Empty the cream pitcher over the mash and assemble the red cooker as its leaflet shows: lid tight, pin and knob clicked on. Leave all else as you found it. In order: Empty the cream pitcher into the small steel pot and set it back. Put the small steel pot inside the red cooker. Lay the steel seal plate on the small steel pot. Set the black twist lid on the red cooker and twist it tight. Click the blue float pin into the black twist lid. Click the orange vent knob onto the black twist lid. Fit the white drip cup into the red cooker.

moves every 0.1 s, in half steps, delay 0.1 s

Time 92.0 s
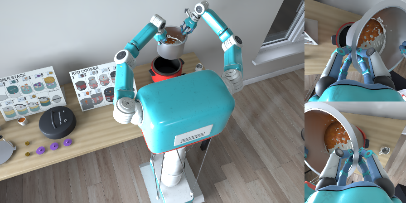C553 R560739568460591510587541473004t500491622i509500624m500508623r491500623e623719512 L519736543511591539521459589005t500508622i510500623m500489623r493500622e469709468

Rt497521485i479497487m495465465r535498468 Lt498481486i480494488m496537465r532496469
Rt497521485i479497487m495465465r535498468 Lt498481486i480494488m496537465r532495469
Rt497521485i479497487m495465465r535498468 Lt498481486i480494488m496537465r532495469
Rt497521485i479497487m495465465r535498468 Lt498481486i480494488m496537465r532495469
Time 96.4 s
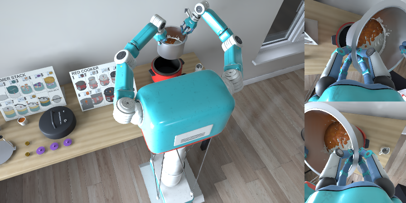C553 R560739568460591510587541473004t500491622i509500624m500508623r491500623e623719512 L519736543511591539521459589005t500508622i510500623m500489623r493500622e469709468

Rt497521485i480496488m495465466r535497467 Lt498482488i482494490m495537464r532494469
Rt497521485i480496488m495465466r535497467 Lt498482488i482494490m495537464r532494469
Rt497521485i480496488m495465466r535497467 Lt498482488i482494490m495537464r532494469
Rt497521485i480496488m495465466r535497467 Lt498482488i482494490m495537464r532494469
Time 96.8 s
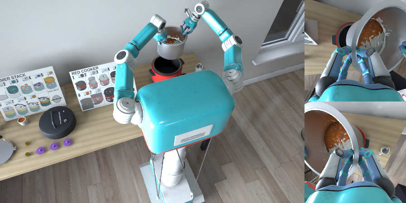C553 R560739568460591510587541473004t500491622i509500624m500508623r491500623e623719512 L519736543511591539521459589005t500508622i510500623m500489623r493500622e469709468

Rt497521485i480496488m495465466r535497467 Lt497482488i482494490m495537464r532494469
R501492494t497521485i480496488m495465466r535497467 L499490494t497482488i482494490m495537464r532494469
R496494489t497521485i480496488m495465466r535497467 L494492488t497482488i482494490m495537464r532494469
R490498481t497521485i480496488m495466466r535497467 L488496481t497482488i482494490m495537464r532494469
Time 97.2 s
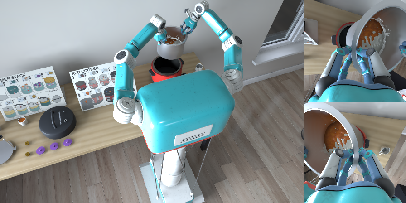C553 R559739567460591510587541473004t500491622i509500624m500508623r491500623e623719512 L519736543511591539521459589005t500508622i510500623m500489623r493500622e468710468

R480502471t497521485i480496488m495466466r535497467 L478504470t497482488i482494490m495537464r532494469
R475508466t497521485i480496488m495466466r535497467 L473510465t497482488i482494490m495537464r532494469
R483524474t497521485i480496488m495466466r535497467 L481524473t497483488i482494490m495537464r532494469
R493538486t497521485i480496488m495466466r535497467 L493536486t497483488i482494490m495537464r532493469
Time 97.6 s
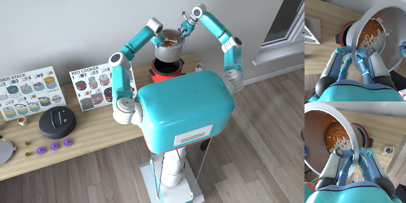C553 R555743562460591510587541473004t500491622i509500624m500508623r491500623e624723512 L514740537511591540520459589005t500508622i510500623m500489623r493500622e460715467

R501544494t497521485i480496488m495466466r535496467 L501542494t497483488i482494490m495537464r532493469
R501544496t497521485i480496488m495466466r535496467 L503544497t497483488i482494490m495537464r532493469
R499542496t497521485i480496488m495466466r535496467 L501542496t497483488i482494490m495537464r532493469
R499536496t497521485i480496488m495466466r535496467 L501536494t497483488i482494490m495537464r532493469
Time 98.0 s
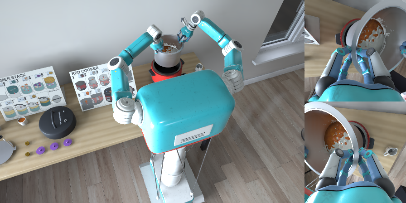C553 R555754562461591510587541473004t500491622i509500624m500508623r491500623e625728510 L514752537511591539520459589005t500508622i510500623m500489623r493500622e459721466

R501526496t497521485i480496488m495466466r535496467 L503524495t497483488i482494490m495537464r532493469
R501514494t497521485i480496488m495466466r535496467 L503512497t497483488i482494490m495537464r532493469
R501502494499500504500t497521485i480496488m495466466r535496467 L501502496t497483488i482494490m495537464r532493469
Rt497521485i480496488m495466466r535496467 Lt497483488i482494490m495537464r532493469
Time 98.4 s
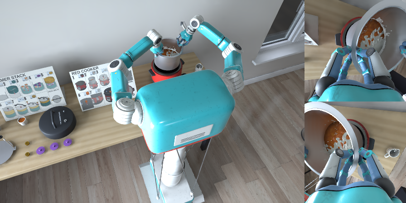C553 R555759562460591510587541473004t500491622i509500624m500508623r491500623e626731510 L514757537511591539520459589005t500508622i510500623m500489623r493500622e458724466

Rt497521485i480496488m495466466r535496467 Lt497483488i482494490m495537464r532493469
Rt497521485i480496488m495466467r535496467 Lt497483488i482494490m495537464r532493469
Rt497521485i480496488m495466467r535496467 Lt497483488i482494490m495537464r532493469
Rt497521485i480496488m495466467r535496467 Lt497483488i482494490m495537464r532493469
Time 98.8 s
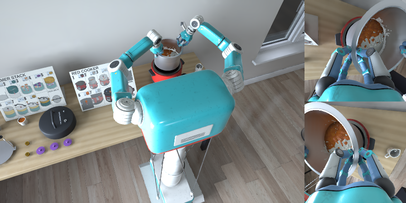C553 R555759562460591510587541473004t500491622i509500624m500508623r491500623e626731510 L514757537511591540521459589005t500508622i510500623m500489623r493500622e458724465

Rt497521485i480496488m495466467r535496467 Lt497483488i482494490m495537464r532493469
Rt497521485i480496488m495466467r535496467 Lt497483488i482494490m495537464r532493469
Rt497521485i480496488m495466467r535496467 Lt497483488i482494490m495537464r532493469
Rt497521485i480496488m495466467r535496467 Lt497483488i482494490m495537464r532493469
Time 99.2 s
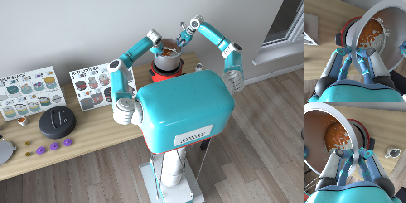C553 R555759562460591510587541473004t500491622i509500624m500508623r491500623e626731510 L514757537511591539521459589005t500508622i510500623m500489623r493500622e458724465

Rt497521485i480496488m495466467r535496467 Lt497483488i482494490m495537464r532493469
Rt497521485i480496488m495466467r535496467 Lt497483488i482494490m495537464r532493469
Rt497521485i480496488m495466467r535496467 Lt497483488i482494490m495537464r532493469
Rt497521485i480496488m495466467r535496467 Lt497483488i482494490m495537464r532493469
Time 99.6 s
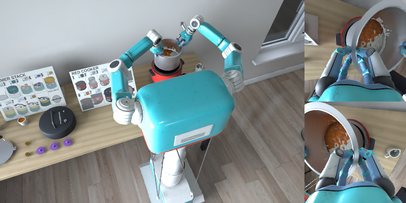C553 R555759562460591510587541473004t500491622i509500624m500508623r491500623e626731510 L514757537511591540521459589005t500508622i510500623m500489623r493500622e458724465

Rt497521485i480496488m495466467r535496467 Lt497483488i482494490m495537464r532493469
Rt497521485i480496488m495466467r535496467 Lt497483488i483494490m495537464r532493469
Rt497521485i480496488m495466467r535496467 Lt497483488i483494490m495537464r532493469
Rt497521485i480496488m495466467r535496467 Lt497483488i483494490m495537464r532493469
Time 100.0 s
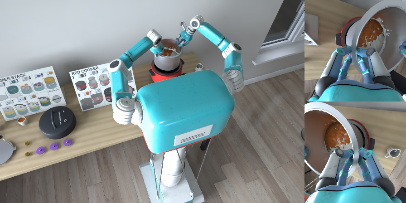C553 R555759562460591510587541473004t500491622i509500624m500508623r491500623e626731510 L514757537511591539521459589005t500508622i510500623m500489623r493500622e458724465

Rt497521485i480496488m495466467r535496467 Lt497483488i483494490m495537464r532492469
R501494496t497521485i480496488m495466467r535496467 L503494497t497483488i483494490m495537464r532492469
R501500494t497521485i480496488m495466467r535496467 L503500495t497483488i483494490m495537464r532492469
R501508494t497521485i480496488m495466467r535496467 L503508495t497483488i483494490m495537464r532492469
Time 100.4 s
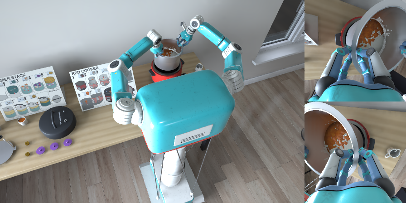C553 R555760562460591510587541473004t500491622i509500624m500508623r491500623e626731510 L514757537511591539520459589005t500508622i510500623m500489623r493500622e458725465

R501512494t497521485i480496488m495466467r535496467 L503512497t497483488i483494490m495537464r532492469
R501516496t497521485i480496488m495466467r535496467 L503516497t497483488i483494490m495537464r532492469
R499518496t497521485i480496488m495466467r535496467 L503518497t497483488i483494490m495537464r532492469
R499518496t497521485i480496488m495466467r535496467 L503518497t497483488i483494490m495537464r532492469
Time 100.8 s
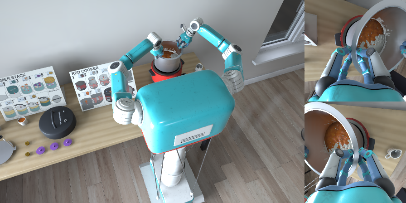C553 R555765562460591510587541473004t500491622i509500624m500508623r491500623e626734509 L514762537511591539520459589005t500508622i510500623m500489623r493500622e458727465

R499520496t497521485i480496488m495466467r535496467 L501520496t497483488i483494490m495537464r532492469
R499530496t497521485i480496488m495466467r535496467 L503528495t497483488i483494490m495537464r532492469
R497544495t497521485i480496488m495466467r535496467 L503544497t497483488i483494490m495537464r532492469
R497558495t497521485i481496488m494466467r535496467 L500558498t497483488i483494490m495537464r532492469
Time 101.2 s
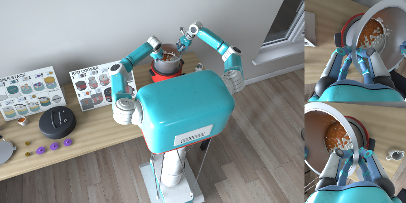C553 R555773562460591510587541473004t500491622i509500624m500508623r491500623e626737508 L514771537511591539520459589005t500508622i510500623m500489623r493500622e458731464

R497566495t497521485i480496488m494466467r535496467 L503566497t497483488i483494490m495537464r532492469e505548487
R495564495t497521485i481496488m494466467r535496467 L503564497t497483488i483494490m495537464r532492469e507544487
R495552497t497521485i481496488m494466467r535496467 L503552497t497483488i483494490m495537464r532492469
R495538497t497521485i480496488m494466467r535496466 L503538497t497483488i483494490m495537464r532492469
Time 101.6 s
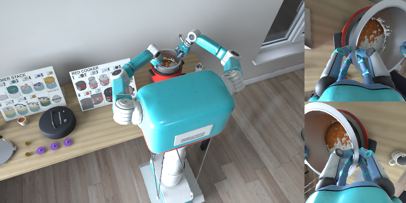C553 R554788563461591510587541473004t500491622i509500624m500508623r491500623e625744506 L514785538511591539520459589005t500508622i510500623m500489623r493500622e460739462

R495526495t497521485i481496488m494466467r535496466 L503526497t497483488i483494490m495537464r532492469
R495514495t497521485i481496488m494466467r535496466e494520492 L502514498t497483488i483494490m495537464r532492469
R495508495t497521485i481496488m494466467r535496467e493518494 L502508498t497483488i483494490m495537464r532492469
R495504495t497521485i481496488m494466467r535496467e497510495 L503504497t497483488i483494490m495537464r532492469
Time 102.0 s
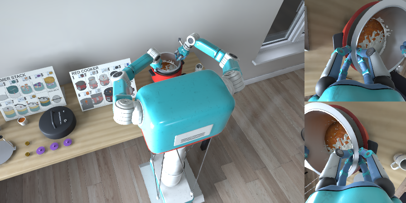C553 R554793563461591510587541473004t500491622i509500624m500508623r491500623e624746505 L513791538511591540520459589005t500508622i510500623m500489623r493500622e460742461

Rt497521485i481496488m494466467r535496466e498504498 Lt497483488i483494490m495537464r532492469
Rt497521485i481496488m494466467r535496466 Lt497483488i483494490m495537464r532492469
R497496493499500504500t497521485i481496488m494466467r535496466 Lt497483488i483494490m495537465r532492469
Rt497521485i481496488m494466467r535496466 Lt497483488i483494490m495537465r532492469
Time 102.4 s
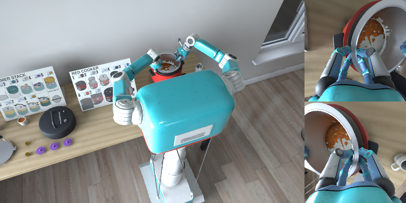C553 R554794563460591511587541473004t500491622i509500624m500509622r491500623e624748504 L513792538511591540520459589005t500508622i510500623m500489623r493500622e460742461

Rt497521485i481496489m494466468r535496467 Lt497483488i483494490m495537465r532492469
Rt497521485i481496488m494466468r535496467 Lt497483488i483494490m495537465r532492469
Rt497521485i481496488m494466468r535495467 Lt497483488i483494490m495537465r532492469
Rt497521485i481496488m494466468r535495467 Lt497483488i483494490m495537465r532492469
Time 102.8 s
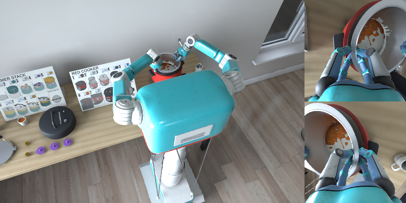C553 R554794563460591511587541473004t500491622i509500624m500509622r491500623e624748504 L513792538511591539520459589005t500508622i510500623m500489623r493500622e460742461

Rt497520486i481498489m496466469r535497468 Lt498484489i483496491m496536466r531493470
R497500495t499510494i491498496m498482488r519498488 L507498497t499492495i492497496m498520487r517498488
Rt500499500i500500501m500501500r500500501 Lt500501500i499500500m500500501r500500501
Rt500498500i501500500m500502500r499500500 Lt500502500i501500500m500498500r498500500
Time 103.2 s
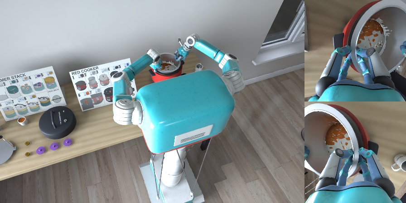C553 R554794563460591511587541473006t500490622i510500625m500509622r491500624e623748504 L513792538511591540520459589006t500509622i512500624m500489623r492500623e461743461

Rt500498500i502500499m500503500r498500499 Lt500502500i501500499m500497500r498500500
R499498494
Rr499500499 Lr499500499
hold
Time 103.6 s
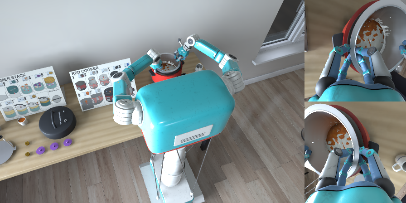C553 R554794563459591510586542473009t500487623i512500624m500510622r488500623e624748504 L513792538512591540520458589009t500510622i516500625m500488622r490500623e460743461

Rm500502501 L503494497i496500498m500498501
Rt500491500i512500498m500512501r490500500 Lt500509500i505500497m500488501r489500500
R503496497t500481500i522500497m500524501r482500500 L501494496t500519501i515500497m500477501r481500501
Ri525500497m500529501r482500501 L499492494t500519501i518500496m500472500r481500501
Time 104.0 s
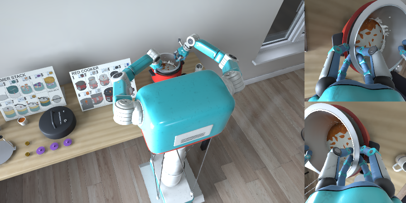C553 R553794563459591510586542473017t500482623i518500623m500513621r484500623e624748504 L513792538512591540520458589018t500516622i520500624m500485622r485500622e460743461

R508498500t500490500i520500497m500528501r488500500 L495494495i515500497m500473500
R508502500i505500500m500524501r494500500 L495498497i508500499m500479500
R510504500i497500502m500521502 L495500497i500500502m500494501
R508504500i494500502m500518502 Li497500502m500507501
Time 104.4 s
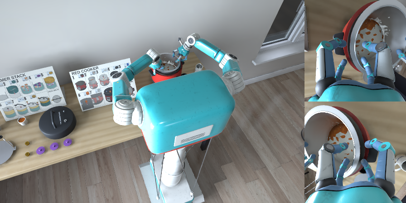C553 R554792563458590510586543473050t500469623i536500622m500532620r469500623e624747505 L513791537512591540520458588061t500531623i536500621m500457622r469500623e459743460

Rm500516503 Li496500502m500511501
Rm500494501 L500496498
Rm500487501
Rm500487500 Li499500500
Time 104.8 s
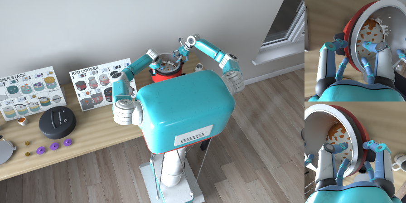C553 R554793563459591510586542473058t500469623i532500623m500541623r469500623e624747504 L512791537512591540520458589051t500531623i532500623m500467623r469500623e459743460

Rm500491500
Rm500491499
R498494498m500490499 L498494498
R498490498m500489499 L500492498
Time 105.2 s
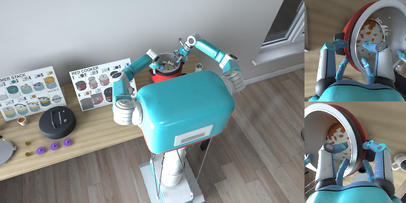C553 R555793563459591510587542473055t500469623i532500623m500538624r469500623e624747504 L512790537512591540520458589050t500531623i532500623m500468623r469500623e459742460

R498486498m500488498 L500488498
R497482497m500491498 L501486496
R502476498m500501500 L501480496
R502464498m500501501r501500500 L500470498
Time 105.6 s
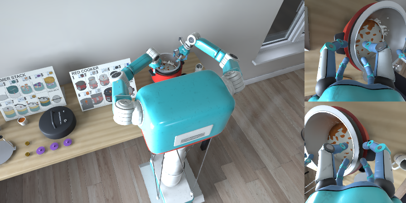C553 R555790563459591510586542473046t500469623i532500623m500528622r469500623e625746505 L512788537512591540520458589050t500531623i532500623m500468623r469500623e458741461

R509452488503502495500t500504500i496500500m500498501r505500500 L495454495
R519442469509506488500 L486436489500502502500
R538458443517512479500t500504500i496500500r504500500 L462438471501502506500
R556488416523520472500t500501500i498500500m500498499r502500499 L431454450500502510500
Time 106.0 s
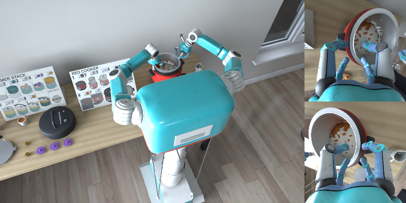C553 R559780557468593518589536471040t500473623i529500623m500526623r473500623e632742504 L508777535510591540522458588050t500532623i532500623m500468623r469500623e453736461

R565520404522522474500t500505499i492500498m500491497r509500497 L408468434499504512500
R563546404519520482500t500501500i498500500m500499500r501500500 L399474430499504512500
R562564407512516491500t500503499i495500499m500495499r505500499 L399476430497504512500
R559572411505514497500t500499501i501500501m500504501r497500501 L399474428497504514500
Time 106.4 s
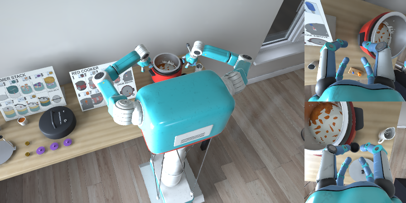C553 R573789538486593535589527463034t500475622i524500622m500522622r477500622e647745495 L487771520503592540528461588050t500532623i532500623m500468623r469500623e432735452

R558574415496514499500r497500501 L399474428499504514500
R558574417490514498500i502500501m500504501 L399474428499504512500e422488429
R557574419484512496500 L399474428497504512500
R557574421480512496500 L399474430499504514500
